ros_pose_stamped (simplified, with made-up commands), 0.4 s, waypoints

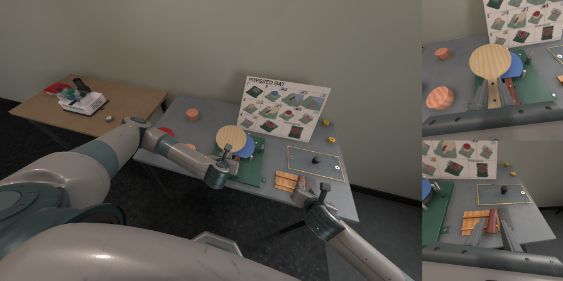R 481 -299 904, 71 -17 -68, -23 -97 -1, 43. L 536 67 931, 76 0 -65, 0 -100 0, 27. Base. Camera 126 21 1564, 59 18 -79, 29 -96 0
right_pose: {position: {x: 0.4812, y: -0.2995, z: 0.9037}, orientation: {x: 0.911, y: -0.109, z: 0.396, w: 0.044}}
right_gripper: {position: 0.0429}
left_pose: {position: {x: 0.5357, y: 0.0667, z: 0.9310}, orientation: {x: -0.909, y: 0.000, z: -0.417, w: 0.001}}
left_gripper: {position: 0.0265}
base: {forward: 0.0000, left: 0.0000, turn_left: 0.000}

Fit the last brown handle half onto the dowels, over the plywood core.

right_pose: {position: {x: 0.4813, y: -0.3002, z: 0.9033}, orientation: {x: 0.911, y: -0.109, z: 0.396, w: 0.044}}
left_pose: {position: {x: 0.5395, y: 0.0134, z: 0.9127}, orientation: {x: -0.907, y: -0.001, z: -0.422, w: -0.001}}
left_gripper: {position: 0.0000}
base: {forward: -0.0001, left: 0.0001, turn_left: 0.000}
